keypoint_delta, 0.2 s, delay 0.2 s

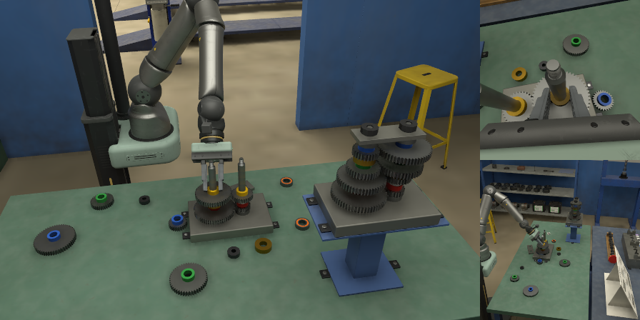R -89 670 888, 2 70 -71, -100 0 -3, 30. Base. Camera 797, -1 55 84, 100 2 0

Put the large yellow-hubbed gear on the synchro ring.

R500513501490500500510500501 B500500500
